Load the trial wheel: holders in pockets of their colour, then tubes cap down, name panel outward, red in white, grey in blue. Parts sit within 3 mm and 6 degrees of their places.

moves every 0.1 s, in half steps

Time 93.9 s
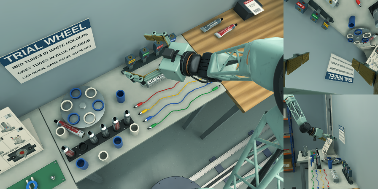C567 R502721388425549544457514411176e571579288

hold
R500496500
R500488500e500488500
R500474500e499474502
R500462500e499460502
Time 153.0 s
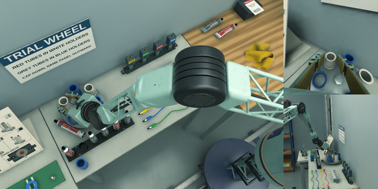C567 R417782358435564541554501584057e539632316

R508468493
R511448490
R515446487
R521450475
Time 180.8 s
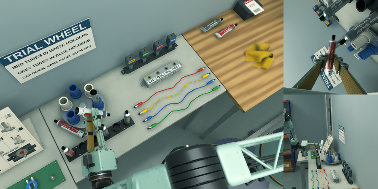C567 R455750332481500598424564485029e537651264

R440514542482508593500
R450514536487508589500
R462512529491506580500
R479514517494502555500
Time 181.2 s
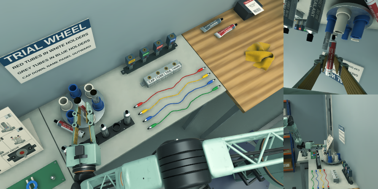C567 R446753339489501599401508489029e533664270

R492514507497498530500
hold
R500504500501496503500
hold
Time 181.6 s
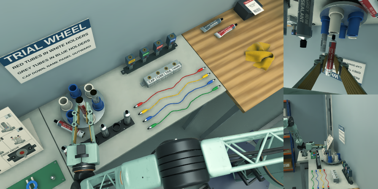C567 R445754339488500599401499488029e533667271

hold
R500514500501498498500
R502528501
R502540501501500498500
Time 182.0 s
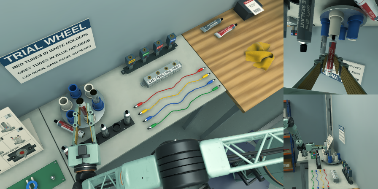C567 R445758339487500599401500487029e533668271

R502544501
R500550500
R500554500
R500554500
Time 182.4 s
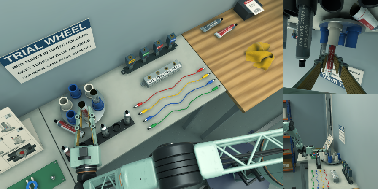C567 R445768339488500599401500488029e532678270

R500548500
R500538500
R500526500
R500512500
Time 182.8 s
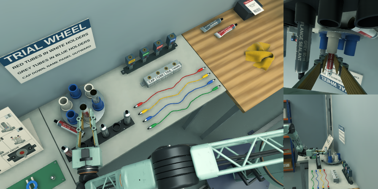C567 R445775339488499599401500488029e531686270

R500504500
hold
hold
R500500500500500500514
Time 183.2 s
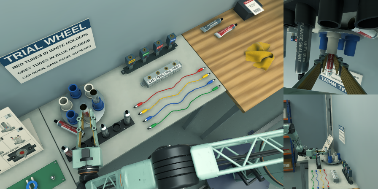C567 R445776339488500599401500488029e531686270

hold
hold
R500500500
hold
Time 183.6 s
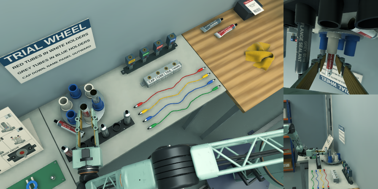C567 R445776339488499599401500488043e531686270

hold
hold
hold
hold
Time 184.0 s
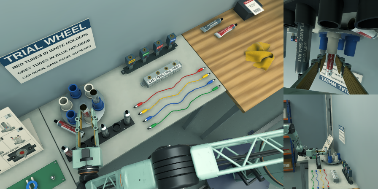C567 R445776339488499599401500488044e531686270

hold
hold
hold
hold
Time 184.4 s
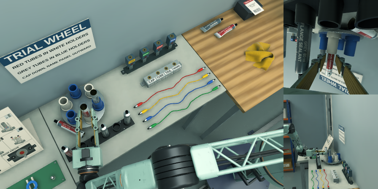C567 R445776339488499599401500488044e531686270

hold
hold
hold
hold
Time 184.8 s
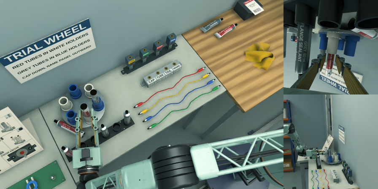C567 R445776339488499599401500488044e531686270

hold
hold
hold
hold
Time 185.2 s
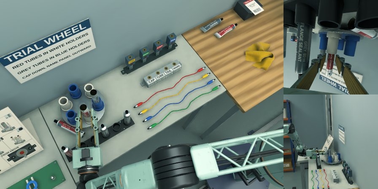C567 R445776339488499599401500488044e531686270

hold
R499486502
R499468502498502499500
R499444502489508499500
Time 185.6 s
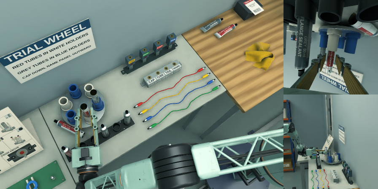C567 R445771340488500599401501488044e531684271

R498434504479516499500
R496444505470526499500
R497466505462532500500
R496488505464530501500
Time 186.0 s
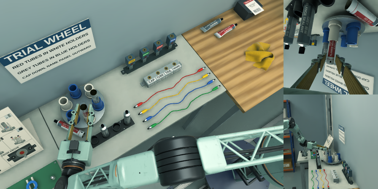C567 R445762340506522597400500506043e532671273

R498494504472522502485
R499500502486512502500
hold
hold
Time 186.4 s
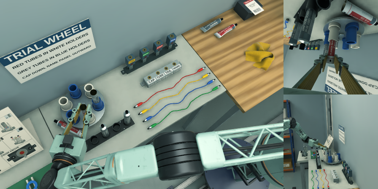C567 R445762341514531594401500514030e531671277

hold
hold
hold
hold
R501500503
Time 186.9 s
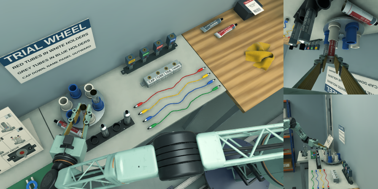C567 R445762341513531594401500514030e531671277

hold
hold
hold
R500500500500492500500
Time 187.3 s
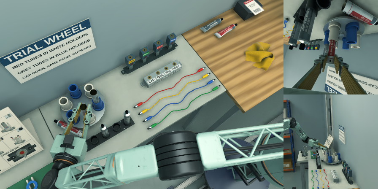C567 R445762341513530594401500513030e531671277

R500500500500484500500
R503498499499476502500
R501500498497470501500
R503498499498466499500
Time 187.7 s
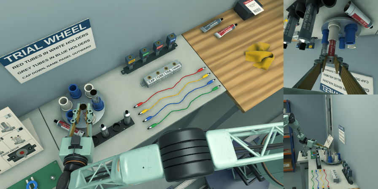C567 R445761341495530595400500494030e534658275

R503498499496466498500
R503500499496464498500
R502498501496462498500
R502500501496460498500
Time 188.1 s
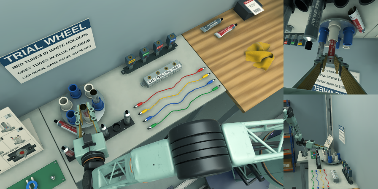C567 R445761341469530590406500467030e538641276

R502500501496460498500
R504500502498466499500
R502500501498476499500
R500502500498488499500
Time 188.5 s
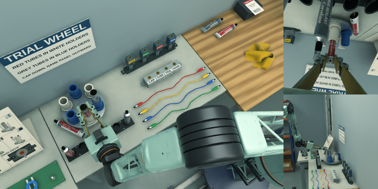C567 R446762341449530581415500447030e541631280

hold
hold
hold
hold
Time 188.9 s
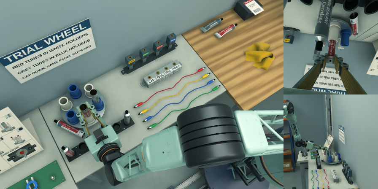C567 R446762341449531581415500447030e541630280

R500500500500500500514
hold
hold
hold
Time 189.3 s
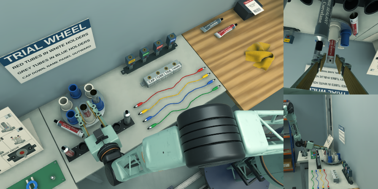C567 R446762341449531581415500447044e541630280

hold
hold
hold
hold
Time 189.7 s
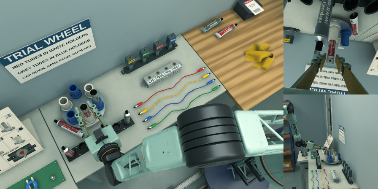C567 R446762341449531581415500447044e541630280

hold
hold
hold
hold
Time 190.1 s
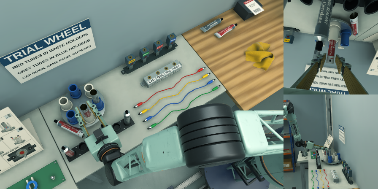C567 R446762341449531581415500447044e541630280

hold
hold
hold
R509490486
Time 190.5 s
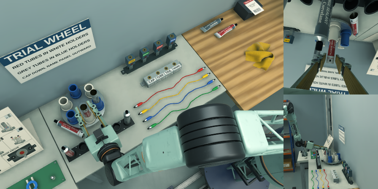C567 R446762341449531581415500447044e541630280

R518478471
R526468455502498496500
R534470447506496492500
R546474431519488478500
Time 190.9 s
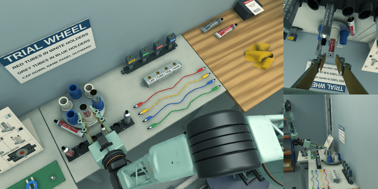C567 R452756332448530580417505444044e545624275

R563480415533478463500
R570492414549470448500
R571504425560466438500
R563518441569464433500
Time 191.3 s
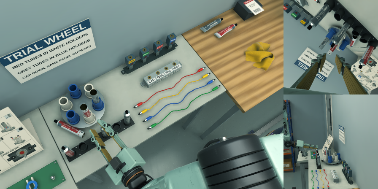C567 R466755315440524576443554438044e549621262

R555526458573466435500
R549534472574468438500
R543540480576470438500
R537542487579470440500
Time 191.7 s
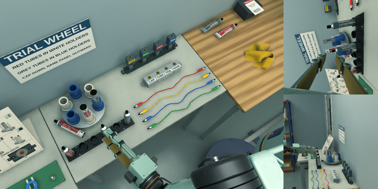C567 R476761309431515570490595470044e548630254

R533546496581472441500
R530550501584474445500
R526552506585476447500
R522554510586480450500
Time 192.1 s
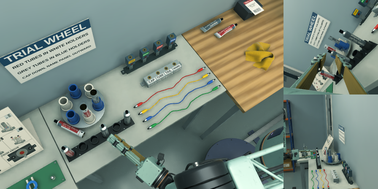C567 R481771309422505563530591529044e542646253

R517554515587482453500
R513554515588482455500
R507554519587484457500
R500550522582488462500
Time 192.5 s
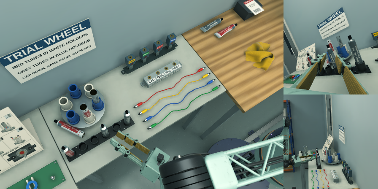C567 R484782312416496554547544577044e535667260

R494548522578490466500
R489536519565492475500
R487524514546494482500
R492512507524496491500
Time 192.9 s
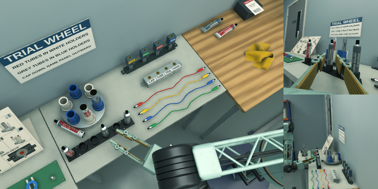C567 R482789315413489548548501588044e532681270

hold
hold
hold
R486502507
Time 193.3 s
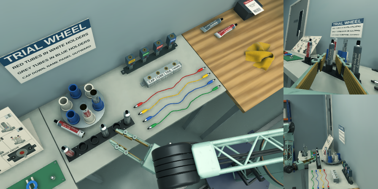C567 R481789316412489547547500588044e531683271

R468504516
R452508526
R444508529499498497500
R452508526
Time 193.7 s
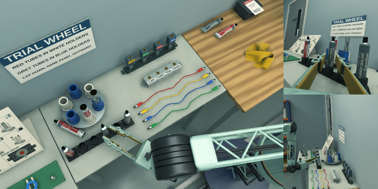C567 R471790321413489547548500588044e530683277

R467504518
R486504507
hold
hold
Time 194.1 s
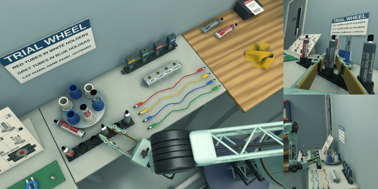C567 R469791323412490547547500588044e530682281

R500498500500500500485
R500500500500500500500
R500500500
hold
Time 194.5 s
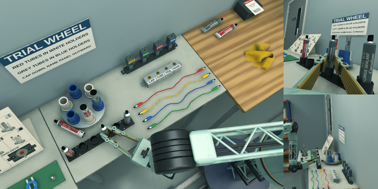C567 R469791323412490547547500588029e530682281

hold
hold
R500480500
R500458500
R498422499505500498500
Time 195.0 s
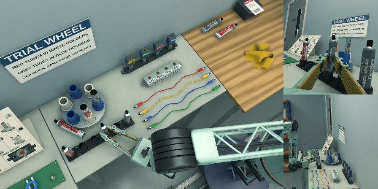C567 R469785323412490546547500588029e530678282

R497398501512498493500
R491378509527496486500
R487370518542494478500
R477380529556492471500
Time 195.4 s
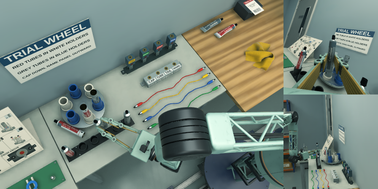C567 R467761325409492542542474587029e533654287

R470392539563490470500
R465416545567488470500
R462432548571486472500
R462450553573484472500
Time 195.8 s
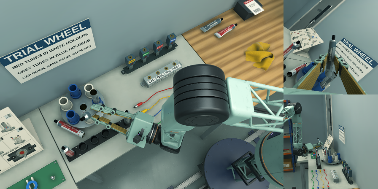C567 R460744333405495532526429566029e539632304

R458462555575484472500
R457472559576482474500
R455480558580480476500
R452490564582480477500
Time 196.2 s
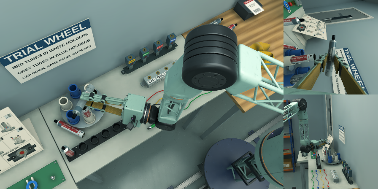C567 R451739345402498520506402519029e544623324

R451496565585478478500
R451502565588476482500
R451510570589476485500
R452518568592474488500
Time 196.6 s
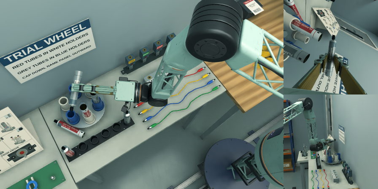C567 R441739359400501506496409458029e549622344

R450524567596474490500
R451532570596472493500
R454538565597472497500
R461540559595472501500
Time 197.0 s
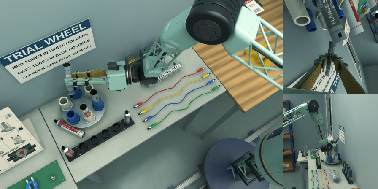C567 R431745371401505490507456410029e552629361

R469546547590474503500
R478542532572478503500
R490536517545486504500
R497526505521494501500
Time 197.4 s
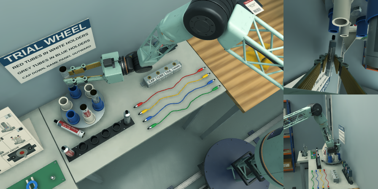C567 R427753377403509479521498402029e553637372

R499514502507498499500
R500504500
hold
hold
hold
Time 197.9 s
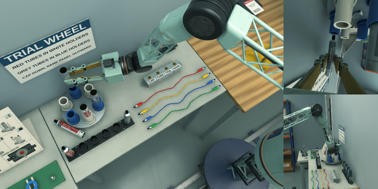C567 R427754377403510479521500402029e553638372

hold
R499502497
hold
hold
hold
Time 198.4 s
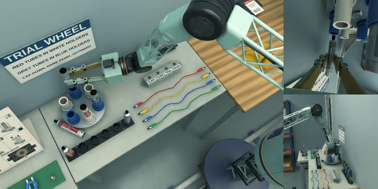C567 R427754377403510479521500402029e553638372

R501512503
R499528502502500501500
R500540500
R500542500
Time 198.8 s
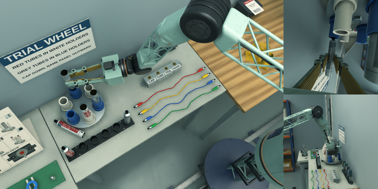C567 R427760377403510479521501402029e552643373

R502548501
R502556501
R500554500
R500548500
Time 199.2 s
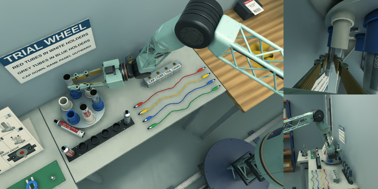C567 R427770377403510479521500402029e550652374

R500536500
R500526500
R500510500
hold
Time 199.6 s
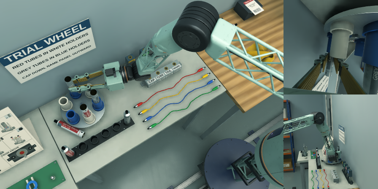C567 R427775377403509479521500402029e549658375

hold
hold
hold
R500500500500500500515
hold
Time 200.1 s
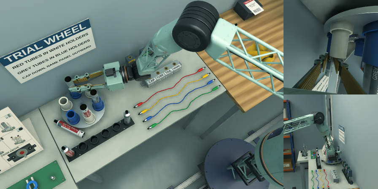C567 R427775377403510479521500402029e549657374

hold
hold
hold
hold
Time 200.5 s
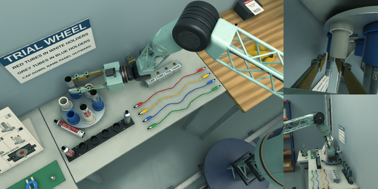C567 R427775377403510479521500402044e549657374

hold
hold
hold
R503482499
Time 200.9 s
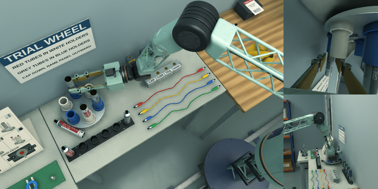C567 R427775377403510479521500402044e549657374

R504460500
R508430502
R510414502
R510408502
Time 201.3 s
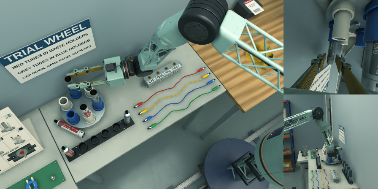C567 R429761377403510480520500402044e551646374

R511414501496502498500
R506428501477514492500
R503438495455530488500
R499450488436544485500
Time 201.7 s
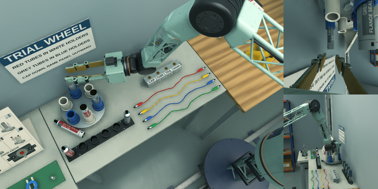C567 R430746377401513491507479402044e555629368

R496464485425554485500
R495474482420560491500
R497482479420564495500
R496492480422564501500
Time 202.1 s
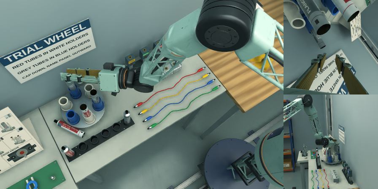C567 R429741374404521519471431434044e553615347

R496494480426564507500
R494498480430566511500
R494502480431566516500
R496504480435566520500
